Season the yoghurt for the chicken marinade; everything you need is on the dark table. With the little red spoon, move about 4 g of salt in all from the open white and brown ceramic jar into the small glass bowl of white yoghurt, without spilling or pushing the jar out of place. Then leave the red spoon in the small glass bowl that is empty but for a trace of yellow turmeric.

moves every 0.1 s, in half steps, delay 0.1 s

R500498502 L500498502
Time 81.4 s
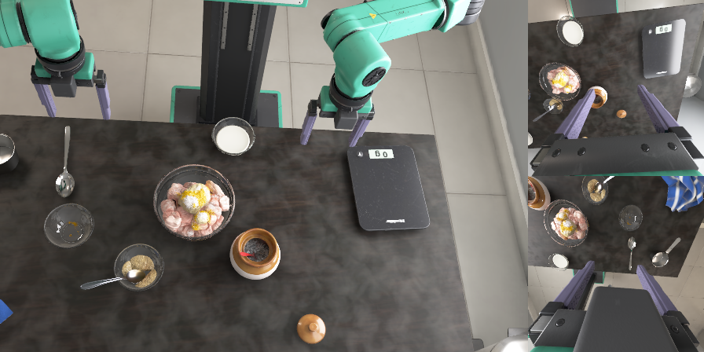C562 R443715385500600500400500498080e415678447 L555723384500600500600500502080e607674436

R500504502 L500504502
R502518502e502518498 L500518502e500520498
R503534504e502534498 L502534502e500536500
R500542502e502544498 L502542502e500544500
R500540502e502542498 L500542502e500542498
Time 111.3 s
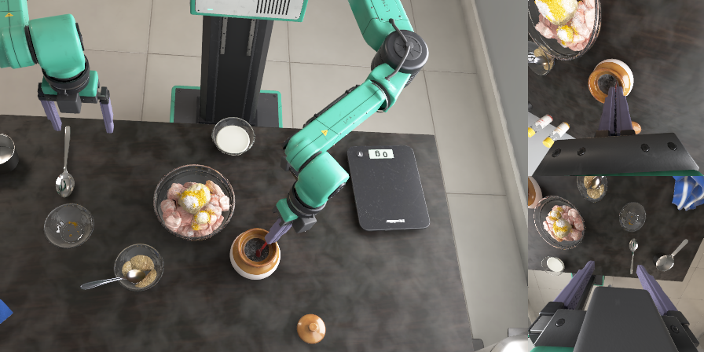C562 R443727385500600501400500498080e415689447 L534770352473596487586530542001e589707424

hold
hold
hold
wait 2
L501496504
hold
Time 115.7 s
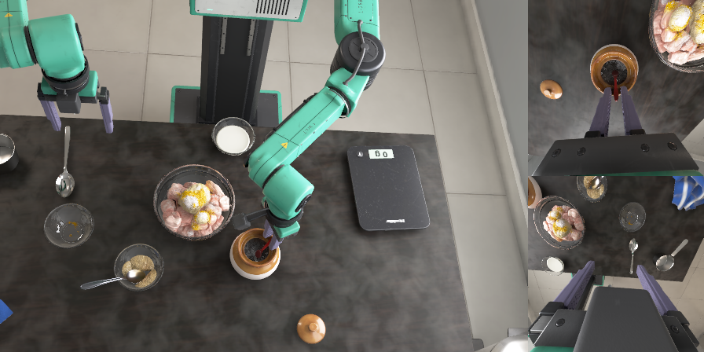C562 R443727385500600501400500498080e415689447 L534772352500600500456500590017e568706420

hold
hold
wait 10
Le494518503
Le488534504
Le485536507
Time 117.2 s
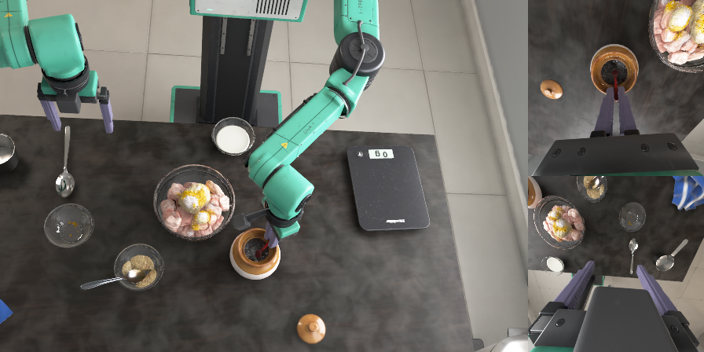C562 R443727385500600501400500498080e415689447 L534772352500600500456500590008e567708420

Le481532507
Le477526506
Le477522508
L500498502500502498500
L496498499501506496500
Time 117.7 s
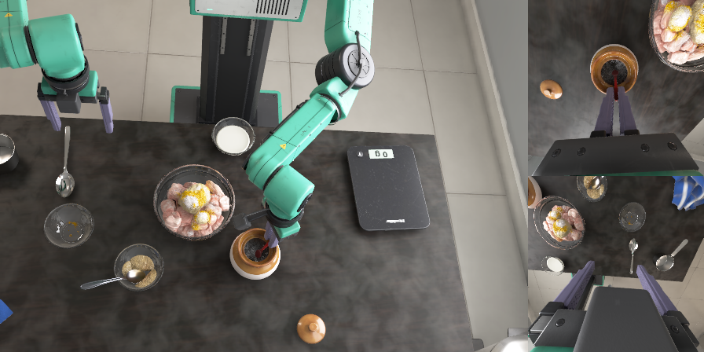C562 R443727385500600501400500498080e415689447 L534772352499600500456500590008e564716421

L492496499503510493500
L481502509505516493500e450462502
L489500510503512493500e459458499
L509492494498502498500e486462500
L512498490493498509500
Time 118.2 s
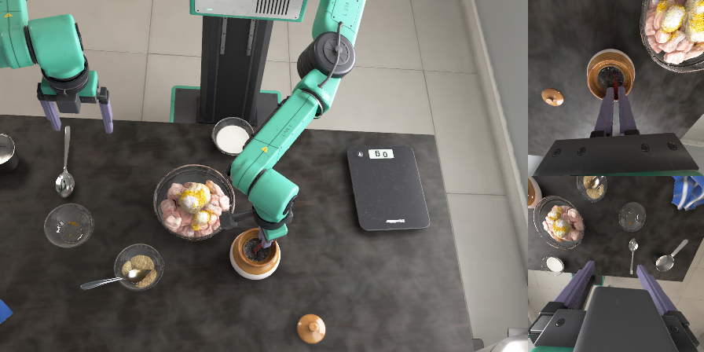C562 R443727385500600500400500498080e415689448 L531773352505600503465499594008e553708421

L508506497493498517500
L502506502492500524500
L501504504490500526500
L499506504491500528500
L497506505490500526500
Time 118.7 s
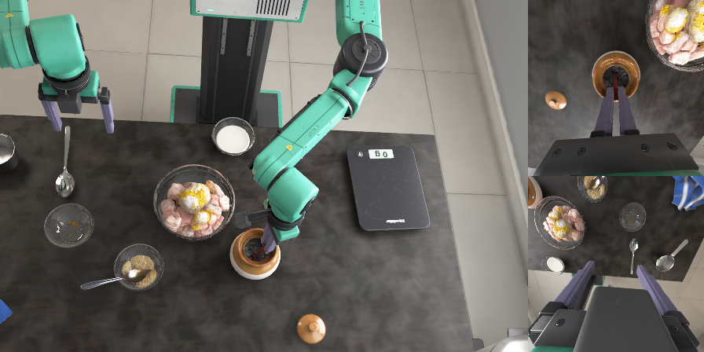C562 R443727385500600501400500498080e415689447 L533774350491599496464500593008e571707420

L494504501493500519500
L494502499494500513500
L494500499497500509500
L496500501497500509500
L500498502496500511500
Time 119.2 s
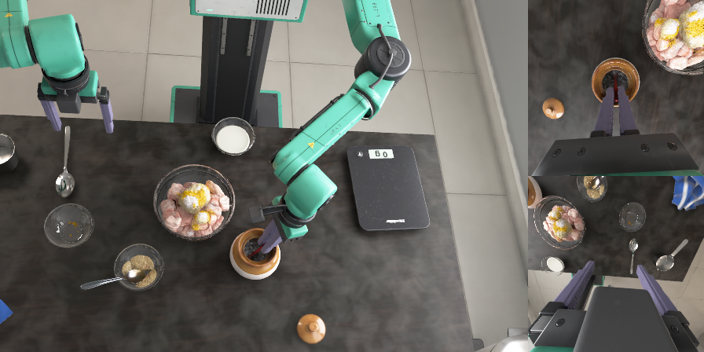C562 R443727385500600501400500498080e415689447 L531775350475596490464500593008e581710422

L505498505492500515500
L505496505493500517500
L505496503493500519500
L502498502493500519500
L500498502493500517500
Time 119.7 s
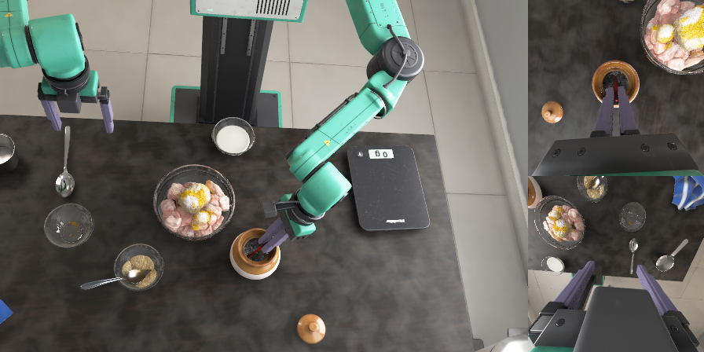C562 R443727385500600501400500498080e415689447 L531775350462591485464500593008e589713425

L500498502493500517500
L501496504493502517500
L503496504494502515500
L507492503496500513500
L507490505
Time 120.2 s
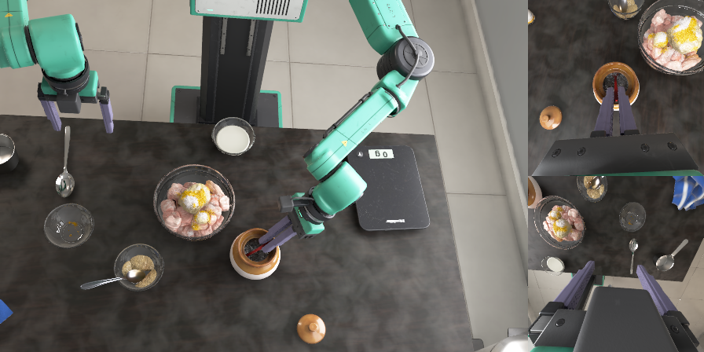C562 R443727385500600501400500498080e415689447 L531775350448583480465500594008e596716429

L509486507498500502500
L511486506498500502500
L513488506499500504500
L513490508499500504500
L513490508497500507500
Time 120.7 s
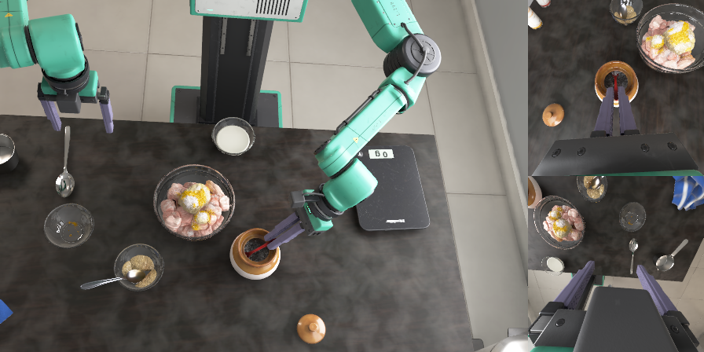C562 R443727385500600501400500498080e415689447 L534772351444580479464500593008e600716431

L515492508497500509500
L516494510496500511500
L516496510494500513500
L515494508494500515500
L513496506495500517500
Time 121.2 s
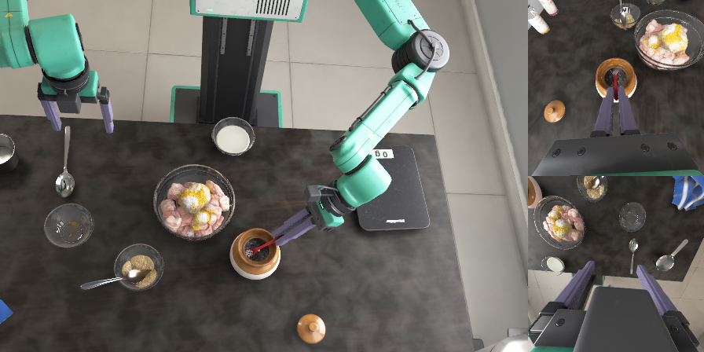C562 R443727385500600501400500498080e415689447 L538770353438574476464501593008e605718436

L511494506493500517500
L509494507491500518500
L509492507491502522500
L509488507491502528500
L509484505487500533500
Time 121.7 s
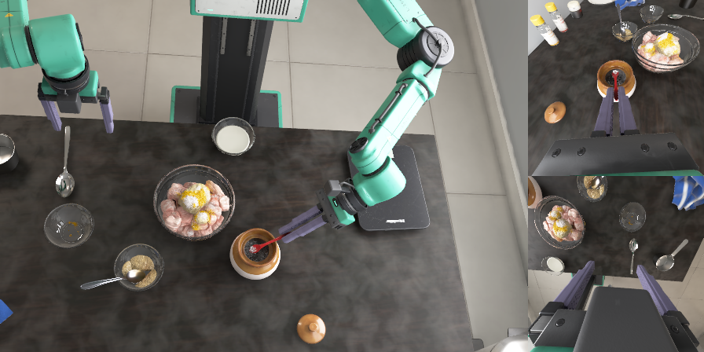C562 R443727385500600501400500498080e415689447 L540769354426561471464501593008e609721441

L509484505486500535500
L507486505489500530500
hold
L498496502499500504500
L498498502
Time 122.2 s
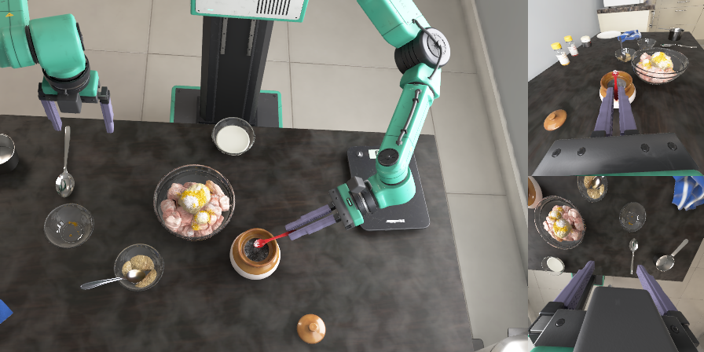C562 R443726385500600501400500498080e415689447 L543766354414538467464500593008e610727445

hold
hold
L501498506498502500500
L500496510498504502500
L499496516499508504500
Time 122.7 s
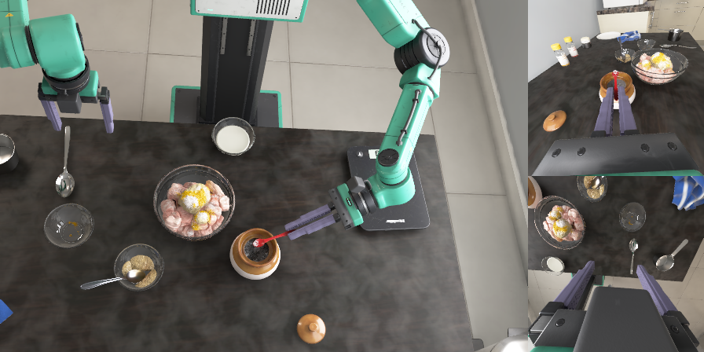C562 R443727385500600501400500498080e415689447 L542766355413537467464501593008e611727446

L498496523499510506500
L498496527499512508500
L499494531497514509500
L496494537497518509500
L495496541499520506500
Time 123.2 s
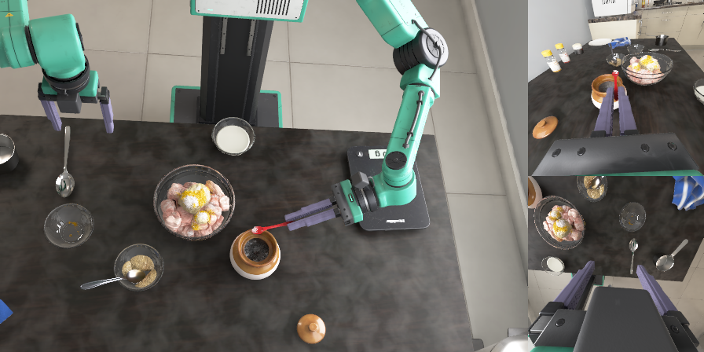C562 R443727385500600501400500498080e415689447 L542765360408531475473500596008e610728447

L494496548498524502500e497496494
L494498552500526500500
L493498552500526500500
L491498554500526500500
L491498554500526500500
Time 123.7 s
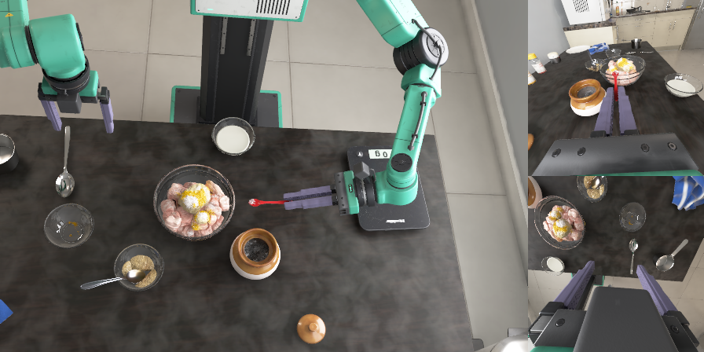C562 R443727385500600501400500498080e415689447 L540765373404529495494500600008e611728447

L491498554500526500500
L489498553500526500500
L489498553500528498500
L487498553500528498500
L487496553499526496500
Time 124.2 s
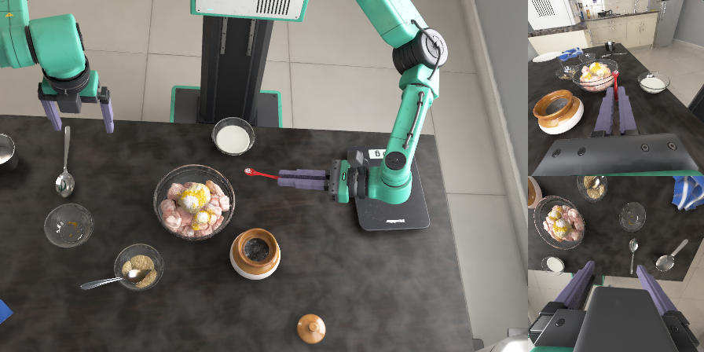C562 R443727385500600501400500498080e415689447 L537765388407530520521501598008e610729446

L487494555499526492500
L485492555496526488500
L485492555494524487500
L483492556493520483500e512480502
L481494558490514477500
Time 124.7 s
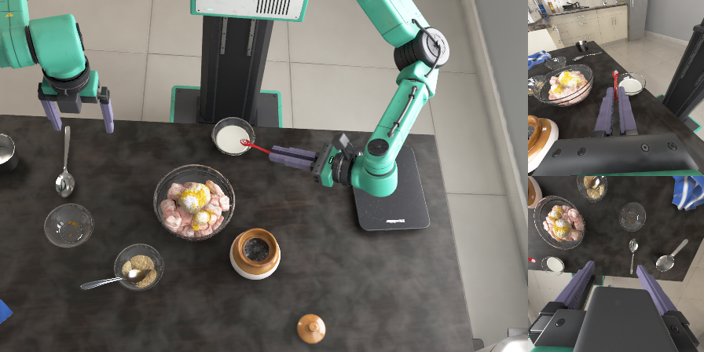C562 R443727385500600501400500498080e415689447 L534764401415538538541501591008e611727447

L483498558487510472500
L488504538485506468500
L493510517483502468500
L495512505483500468500
L494512503482500466500
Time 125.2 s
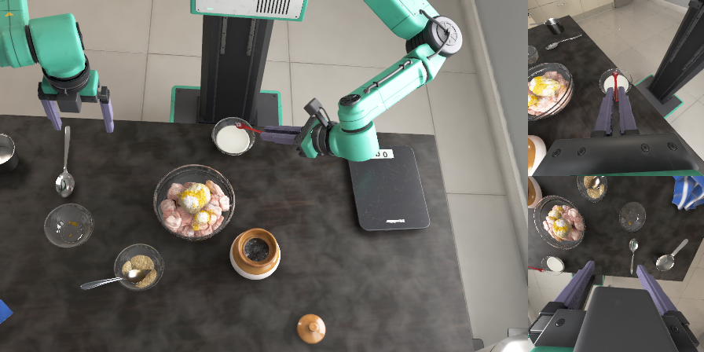C562 R443726385500600501400500498080e415689447 L530764412432563538549500587008e616721449

L495510505480500467500
L493508507480500467500
L491506508482500466500
L489504508482500466500
L487498508480500467500
